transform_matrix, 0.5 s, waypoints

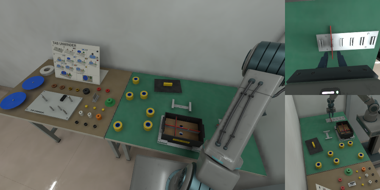R 452 -282 881, 0 0 -100, -100 3 0, 30. Base. Camera 0 163 1570, 64 11 -76, 17 -99 0
matrix: -0.033 -0.999 -0.001 0.452 -0.999 0.033 0.005 -0.282 -0.004 0.001 -1.000 0.881; gripper: 0.030
base: 0.000 0.000 0.000

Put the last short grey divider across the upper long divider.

matrix: -0.069 -0.998 -0.001 0.454 -0.998 0.069 0.000 -0.290 0.000 0.001 -1.000 0.871
